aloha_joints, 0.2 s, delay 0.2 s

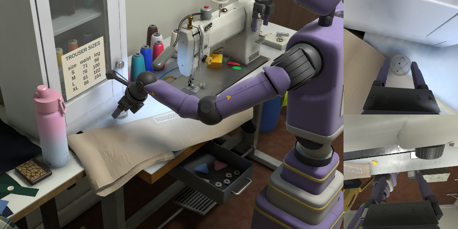R joints 98 58 -76 92 -89 105 -146, 397 -252 305, 0 0 -100, 0 -100 0, 68. L joints 50 39 -22 63 40 -62 7, 529 345 162, 58 8 -81, 14 -99 0, 47. Torso joints 286. Camera -397 1188 1020, 53 -63 -57, -76 -65 2
[0.878, 0.685, -0.390, 1.095, 0.697, -1.090, 0.123, 0.69, 1.715, 1.008, -1.323, 1.604, -1.554, 1.831, -2.541, 1.00, 0.286]

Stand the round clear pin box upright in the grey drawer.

[0.727, 0.786, -0.336, 1.374, 0.717, -1.179, 0.245, 0.65, 1.715, 1.005, -1.324, 1.600, -1.555, 1.830, -2.542, 1.00, 0.286]
